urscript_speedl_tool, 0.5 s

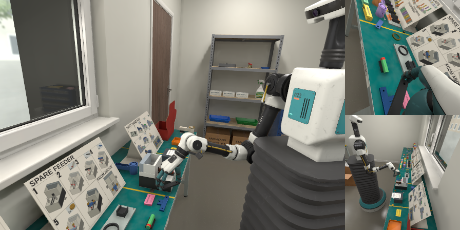R 11 555 769, -2 100 1, -84 -1 -54, 96, tips 15 -8 124, 24 102 125, 6 103 126, -10 43 56, -22 42 51. Base. Camera 1424, 1 27 96, 100 -4 0

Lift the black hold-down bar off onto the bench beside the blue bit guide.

speedl(in_tool([-0.025, 0.025, 0.135, 0.00, 0.03, -1.24]), a=5)
rq_move(41)
set_thumb([0.000, 0.000, 0.000])
set_index([0.000, 0.000, 0.000])
set_middle([0.000, 0.000, 0.000])
set_ring([0.000, 0.000, 0.000])
set_little([0.000, 0.000, 0.000])
set_base([0.000, 0.000, 0.000])
